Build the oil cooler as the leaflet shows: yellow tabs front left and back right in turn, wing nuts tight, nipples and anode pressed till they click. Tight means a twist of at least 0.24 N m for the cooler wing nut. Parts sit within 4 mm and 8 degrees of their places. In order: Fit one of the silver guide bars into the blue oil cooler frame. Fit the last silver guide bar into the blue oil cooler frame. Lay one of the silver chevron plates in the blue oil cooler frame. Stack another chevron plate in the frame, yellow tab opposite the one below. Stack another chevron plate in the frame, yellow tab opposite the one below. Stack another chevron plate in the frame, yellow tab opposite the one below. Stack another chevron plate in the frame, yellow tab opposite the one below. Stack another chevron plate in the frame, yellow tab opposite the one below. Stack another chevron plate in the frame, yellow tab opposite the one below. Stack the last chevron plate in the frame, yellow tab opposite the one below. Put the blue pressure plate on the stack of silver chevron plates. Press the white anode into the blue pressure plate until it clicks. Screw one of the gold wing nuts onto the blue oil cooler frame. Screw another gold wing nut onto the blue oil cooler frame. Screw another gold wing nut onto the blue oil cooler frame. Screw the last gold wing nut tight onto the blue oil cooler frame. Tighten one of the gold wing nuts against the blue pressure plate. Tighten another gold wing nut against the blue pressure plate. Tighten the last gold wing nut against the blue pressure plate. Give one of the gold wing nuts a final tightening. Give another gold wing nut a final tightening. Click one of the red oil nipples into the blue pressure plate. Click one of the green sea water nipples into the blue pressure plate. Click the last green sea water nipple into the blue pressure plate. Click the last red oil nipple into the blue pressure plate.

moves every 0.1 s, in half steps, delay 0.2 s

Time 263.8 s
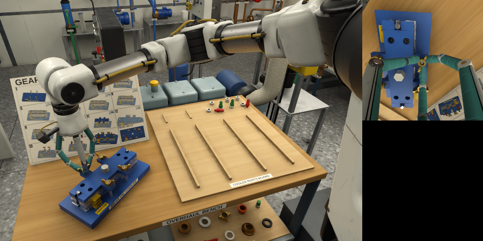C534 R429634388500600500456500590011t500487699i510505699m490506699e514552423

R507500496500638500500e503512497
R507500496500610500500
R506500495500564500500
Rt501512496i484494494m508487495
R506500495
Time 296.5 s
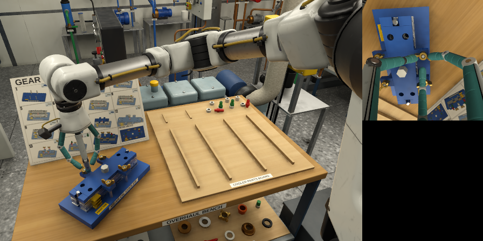C534 R431633390501600501455500589024t500483699i519508700m485509700e516557423

Rt500487502
R503498497
R503498497500502500500i454505482
R500494497500472500500
R497490500500434500500
R499478498501428502500
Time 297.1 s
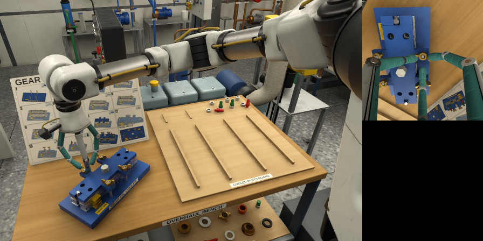C534 R431633390501600500451500587024t500482699i517509700m485509700e516557423

R504466502501446502500i459502483
R515462502503444500500t500501500i464501483
R523476493500418500500t500510499i508494504
R524490484500396500500t500511498i531492512e509482513
R523496480500386500500i534492512e509482513
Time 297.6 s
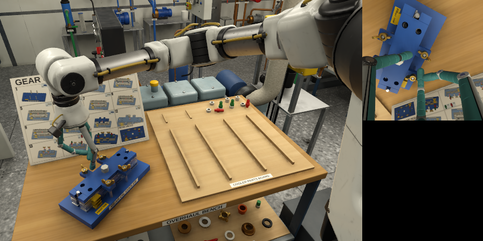C534 R431628390500600501415500553039t500472701i477519686m481506700e516555424

R524496479500384500500t500503499i522497506e509482513
R523496480500384500500i510499503
R523496480500384500500i504499501
R522496483500382500500
R521496484499382498500
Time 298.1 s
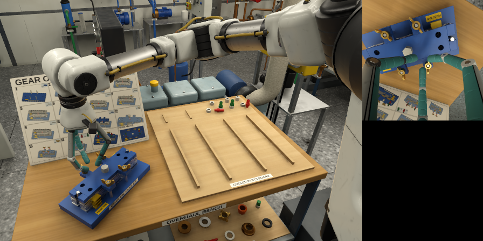C534 R436628386499600501405500468023t500482700i515509700m484509700e518551427

R520498483499382498500
R520498483500384500500
R520498483500384500500e508484509
R521496484500384500500
R521496484500384500500
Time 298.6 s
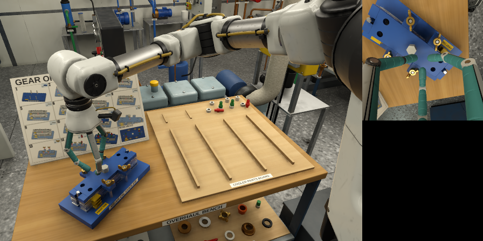C534 R440628383499600500467499406023t500482700i515509699m484509700e520549428

R520498483500382500500
R521498481502382499500
R523498480502382499500
R522498483500384500500
R524498482500384500500e507486508
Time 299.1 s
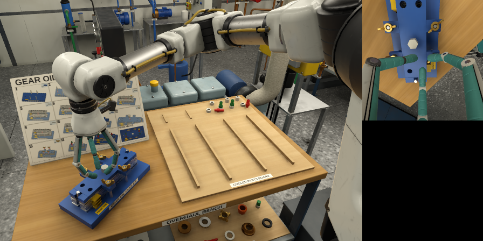C534 R445628380500600500554500416023t500482700i515509699m484509700e521547430

R524496482500384500500e508484509
R524496479500386500500e507486508
R524498479500390500500e505490506
R520498483500420500500
R511496491500458500500
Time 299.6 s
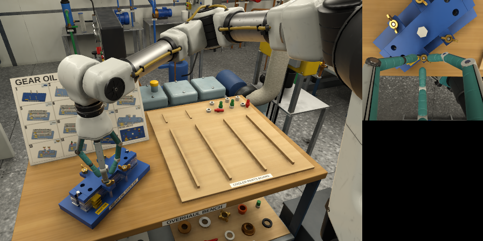C534 R450628376500600500600500490023t500482700i515509699m484509700e522544431

R506498495
R503498497
hold
hold
R500504497500506500500
R500512497500514500500
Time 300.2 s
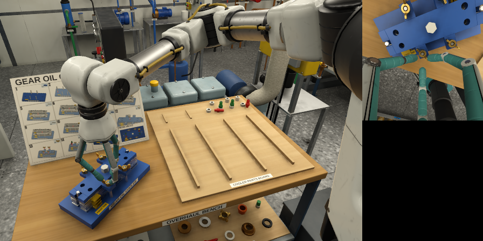C534 R451628374500600500599500517023t500482700i515509699m484509700e522543431

R500520497500514500500
R500526497500510500500
R500520497500526500500
R497510497501554502500
R495502497501590502500
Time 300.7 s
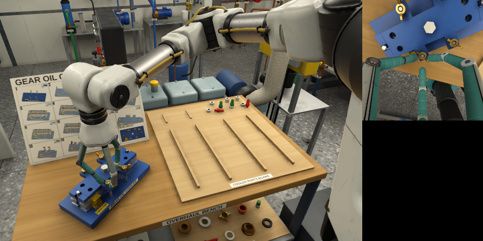C534 R451632374501600500600499509023t500482700i515509699m484509700e522545431

R493498495500614500500
R495498497500608500500
R496498501502584499500
R498498504502564499500i492502499
R501498504502554499500i491503499
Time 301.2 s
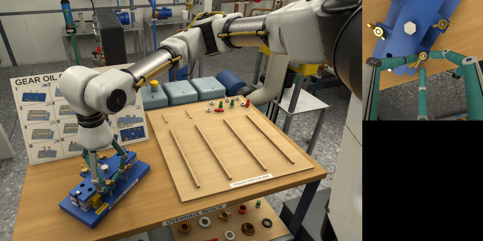C534 R449633373500600499586499449026t500483699i522507700m484509700e521548429

R501498504500552500500i490503499
R503498503500550500500i489503498e504500502
R503498503500548500500t500498500i487503498
R504498502502542499500i487503498
R504498502502538499500i486503498
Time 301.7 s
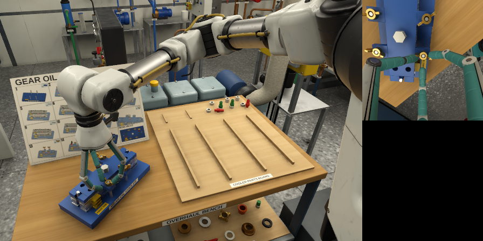C534 R448633374500600499553499415026t500483699i521508700m484509700e521550429

R504498502503534500500i486504498
R504498502501534502500i485504497
R504498502500534500500t500498501i485504497
R504498502500536500500i484504496
R503498500500536500500i484503496
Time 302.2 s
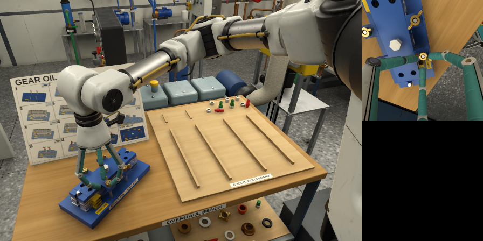C534 R448633374500600500530500405025t500483699i519508700m484509700e522550429

R504498499502532499500t500497501i483503496
R504498499502528499500
R504498499500526500500i482503496
R504498499500524500500t500497501
R504498499500524500500t500496501i481503496
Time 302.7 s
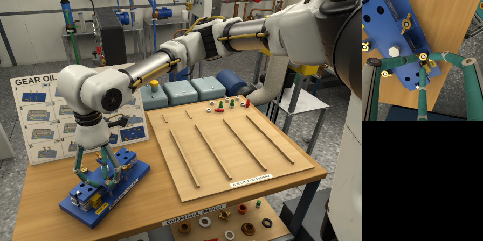C534 R448633375500600500506500400024t500483700i519509700m484509700e522551429

R504498499500524500500i481503495
R504498499500524500500i480503495
R504498499500524500500
R504498499500524500500
R504498499500524500500t500496500i479503494
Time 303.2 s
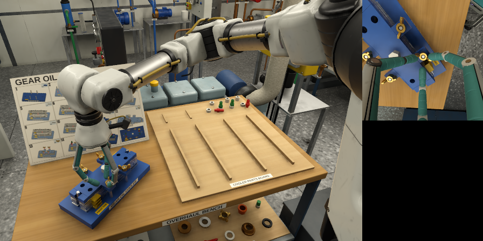C534 R447633376500600500487499401024t500483700i518509700m484509700e522552429

R504498499500524500500e501496502
R504498499500524500500t500495500i478503494
R503496497500524500500
R504496499500524500500t500495501
R504496499500524500500i478503494
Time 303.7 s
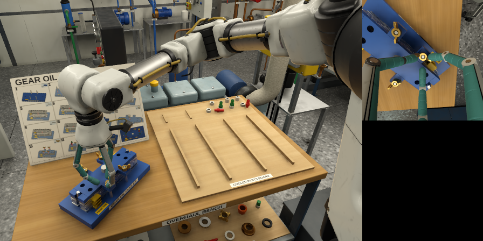C534 R447633376499600500471499404024t500483699i517509700m484509700e523552429

R504496499502524499500i477503494
R504496499502524499500t500496502
R504496499500526500500
R504496499500526500500
R504498499500524500500t500495501i476503493
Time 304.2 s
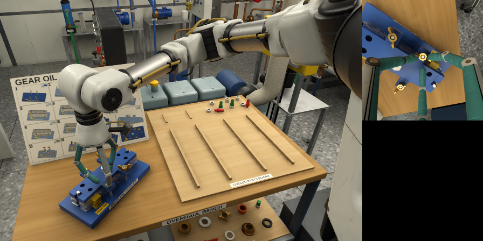C534 R447633376500600500456500410024t500482699i517509700m484509700e523552429

R503498497500522500500
R505498496500522500500i475502493
R505498496500520500500
R505498496499518498500i474503492
R505498496499514498500
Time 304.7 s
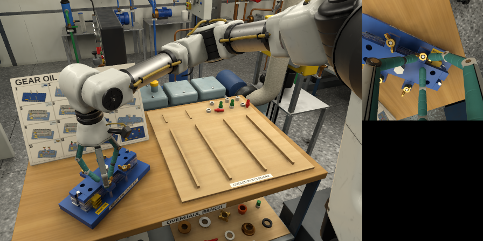C534 R447633377499600500441499419024t500483699i518509700m484509700e523553429

hold
Rt500494501i473503492
hold
hold
R505498496500508500500i472502492
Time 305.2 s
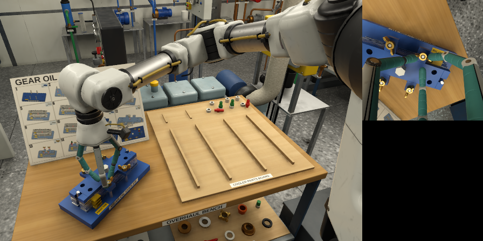C534 R447633377500600499435499424024t500482699i517509700m484509700e523553429

R505496496500514500500
R505496496500518500500
R505498496500520500500i472503491
R506498498500520500500
R506498498500520500500i471503491
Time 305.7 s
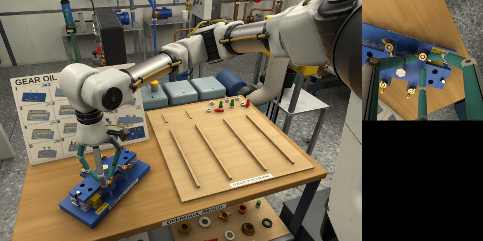C534 R447633377500600500431499428024t500482699i517509700m484509700e523553429

R505496496500520500500
R505496496500520500500t500494502
R505496496500520500500i470503491
R505498496500520500500i470503490
R505498496499520498500
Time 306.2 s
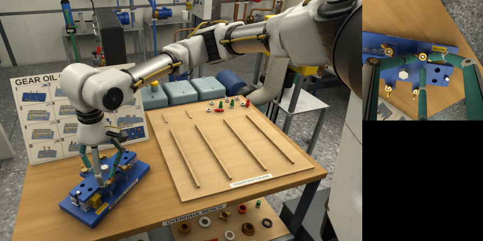C534 R448633377499600500421499438024t500482699i517509700m484509700e524554429

R505498496499520498500i469503490
R505498496500520500500
R505498496500520500500
R505498496500520500500i468503490
R505498496500520500500
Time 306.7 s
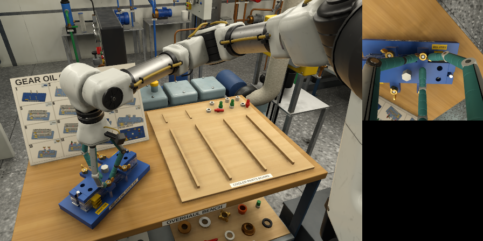C534 R448633378500600500414500449024t500483700i517509700m484509700e524554429

R505498496500520500500i467503489
R503498495500520500500e500494503
R503498495499520498500
R503498495497520500500t500493502
R505498496498520501500t500493501i466503488
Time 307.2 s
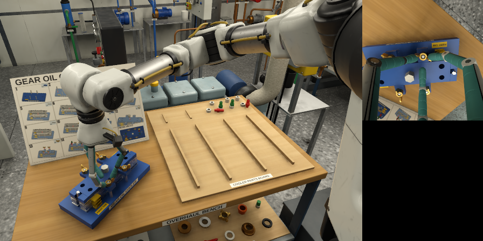C534 R448633378500600500408500461024t500483700i518509700m484509700e524555429

R505498496500520500500
R503498495500518500500i465503488
R502496493500514500500t500492502
R503496495500510500500t500492502i464503488
R503496495500510500500i463503488
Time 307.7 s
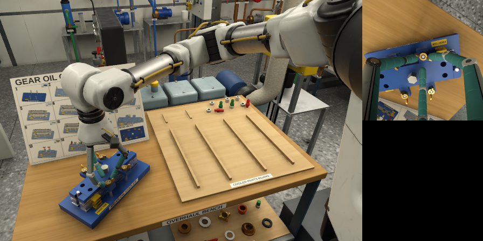C534 R448633378500600500404500472024t500483699i518509700m484509700e524554429

Ri463503487
R503496495498510501500i462503487
R503496495498510501500
R503498495500510500500t500491502
R502498493500510500500i461503486
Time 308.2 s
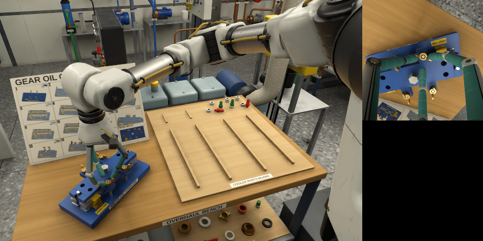C534 R448633378500600500403500475024t500483699i518509700m484509700e525554429

R502498493499510498500
R503496495499510498500i460503486
R503496495500510500500
R503496495500510500500
R503496495498510501500i459502485
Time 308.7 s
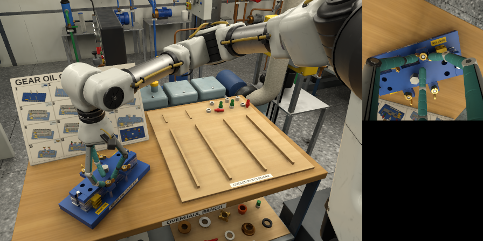C534 R448633378500600500402500480024t500483699i518509700m484509700e525555429

R503496495498510501500t500490502
R503496495500510500500
R502498493500510500500i458502485
R502498493500510500500i458502484
R503496495500514500500i457502484
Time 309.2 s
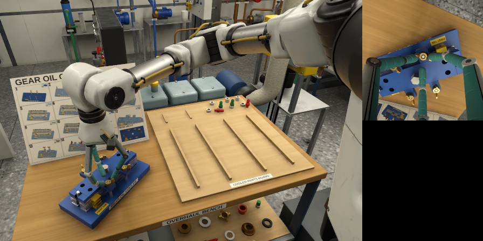C534 R448633378500600500401500484024t500483699i518509700m484509700e525555429

R503496495500516500500
R503496495500514500500
R503496495498510501500t500490502i456503484
hold
Ri455502483
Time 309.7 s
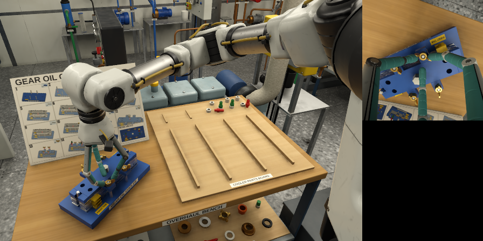C534 R449633378500600501400500491024t500483699i518509700m484509700e525555429

hold
Rt500489502
R500498494500510500500i454502483
R502498496500516500500i454502482
R503496495500520500500
R503496495500522500500i453503482
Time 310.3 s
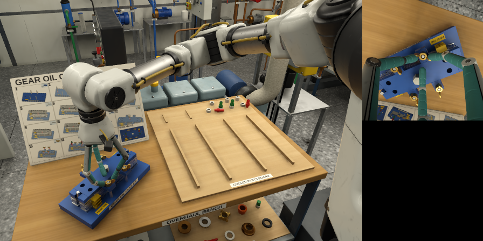C534 R449633378499600500400499492024t500482699i518509700m484509700e525555429

R503496495500522500500
R503496495500522500500
R503496495498522501500
R503496495498522501500i452504481
R503496495497518500500
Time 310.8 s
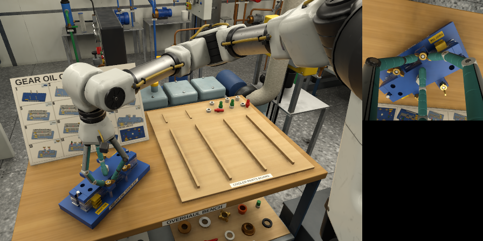C534 R449633379500600501400500506024t500482699i518508700m484509700e525556429

R502496493499514498500
R502496493500512500500
R502496493500512500500
R502496493500512500500
R502496496500498500500
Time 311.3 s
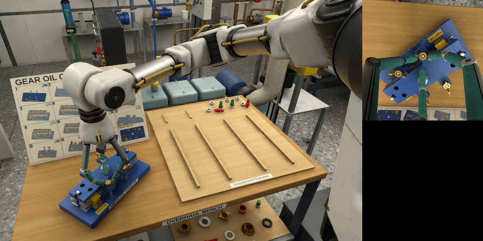C534 R449633379500600500401500514025t500482699i519507700m484509700e526556429

hold
hold
hold
hold
R499492496500462500500
